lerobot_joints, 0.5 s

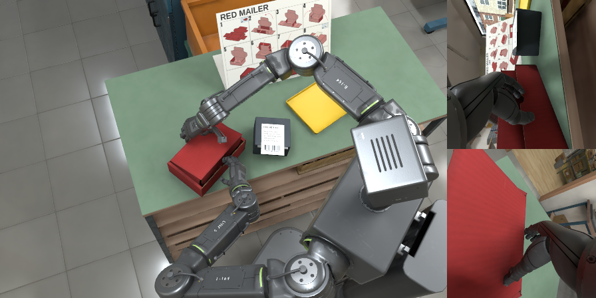R joints 97 18 -120 86 76 -49 24, 567 -55 84, -1 -39 -92, 66 68 -30, 81, tips 11 -8 104, 18 91 103, 3 89 105, -11 90 102, -23 88 86. L joints 62 38 -105 127 -11 -55 32, 427 -2 69, 71 2 -70, -19 97 -16, 40, tips 13 -13 105, 18 -66 105, 3 -65 105, -11 -66 103, -22 -67 92. Torso joints 805. Base. Camera 165 423 1246, 24 -37 -90, -81 -58 2
{"right_j1.pos": 97.1, "right_j2.pos": 18.2, "right_j3.pos": -120.0, "right_j4.pos": 85.7, "right_j5.pos": 76.3, "right_j6.pos": -49.5, "right_j7.pos": 23.6, "right_grip.pos": 100, "right_thumb_x.pos": 11.2, "right_thumb_y.pos": -7.9, "right_thumb_z.pos": 104.0, "right_index_x.pos": 17.7, "right_index_y.pos": 90.6, "right_index_z.pos": 103.3, "right_middle_x.pos": 3.4, "right_middle_y.pos": 89.4, "right_middle_z.pos": 105.0, "right_ring_x.pos": -10.7, "right_ring_y.pos": 90.2, "right_ring_z.pos": 102.3, "right_little_x.pos": -23.4, "right_little_y.pos": 88.1, "right_little_z.pos": 85.6, "left_j1.pos": 62.4, "left_j2.pos": 37.6, "left_j3.pos": -105.2, "left_j4.pos": 127.1, "left_j5.pos": -11.0, "left_j6.pos": -55.4, "left_j7.pos": 32.0, "left_grip.pos": 50, "left_thumb_x.pos": 12.7, "left_thumb_y.pos": -13.1, "left_thumb_z.pos": 105.0, "left_index_x.pos": 17.7, "left_index_y.pos": -65.8, "left_index_z.pos": 105.3, "left_middle_x.pos": 3.0, "left_middle_y.pos": -65.4, "left_middle_z.pos": 105.3, "left_ring_x.pos": -11.1, "left_ring_y.pos": -66.0, "left_ring_z.pos": 102.8, "left_little_x.pos": -21.7, "left_little_y.pos": -66.9, "left_little_z.pos": 92.0, "t1.pos": 804.9, "forward.pos": 0.0, "left.pos": 0.0, "turn_left.pos": 0.0}

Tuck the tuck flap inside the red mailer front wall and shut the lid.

{"right_j1.pos": 97.3, "right_j2.pos": 18.6, "right_j3.pos": -121.0, "right_j4.pos": 87.9, "right_j5.pos": 71.6, "right_j6.pos": -49.2, "right_j7.pos": 29.8, "right_grip.pos": 100, "right_thumb_x.pos": 22.9, "right_thumb_y.pos": -8.9, "right_thumb_z.pos": 103.7, "right_index_x.pos": 17.7, "right_index_y.pos": 80.7, "right_index_z.pos": 106.3, "right_middle_x.pos": 3.2, "right_middle_y.pos": 89.7, "right_middle_z.pos": 105.3, "right_ring_x.pos": -10.7, "right_ring_y.pos": 89.9, "right_ring_z.pos": 102.5, "right_little_x.pos": -23.3, "right_little_y.pos": 88.2, "right_little_z.pos": 85.6, "left_j1.pos": 61.1, "left_j2.pos": 38.9, "left_j3.pos": -105.6, "left_j4.pos": 127.4, "left_j5.pos": -12.7, "left_j6.pos": -51.2, "left_j7.pos": 32.8, "left_grip.pos": 50, "left_thumb_x.pos": 12.6, "left_thumb_y.pos": -13.2, "left_thumb_z.pos": 105.0, "left_index_x.pos": 17.5, "left_index_y.pos": -65.4, "left_index_z.pos": 105.2, "left_middle_x.pos": 3.3, "left_middle_y.pos": -65.7, "left_middle_z.pos": 105.4, "left_ring_x.pos": -11.1, "left_ring_y.pos": -69.0, "left_ring_z.pos": 101.8, "left_little_x.pos": -25.2, "left_little_y.pos": -68.7, "left_little_z.pos": 91.3, "t1.pos": 804.7, "forward.pos": 0.0, "left.pos": 0.2, "turn_left.pos": 0.0}
